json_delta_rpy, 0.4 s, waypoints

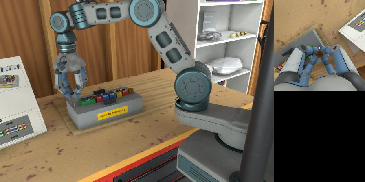R 551 344 132, 0 0 -100, 99 17 0, 19, tips 0 -18 157, 19 0 157, 0 20 157, -19 0 157. Base. Camera -246 622 476, 75 -54 -39, -59 -81 -1

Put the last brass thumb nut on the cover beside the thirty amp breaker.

{"arm": {"position": {"x": 0.3, "y": -0.2, "z": -10.6}, "rotation": {"roll": 0.0, "pitch": 0.0, "yaw": 26.6}, "grip": 0.03, "thumb": {"thumb_x": 0.0, "thumb_y": 9.8, "thumb_z": -4.8}, "index": {"index_x": -16.0, "index_y": 0.0, "index_z": -8.6}, "middle": {"middle_x": 0.0, "middle_y": -16.2, "middle_z": -8.6}, "ring": {"ring_x": 14.0, "ring_y": 0.0, "ring_z": -7.0}}, "base": {"forward": 0.4, "left": 0.0, "turn_left": 0.0}}
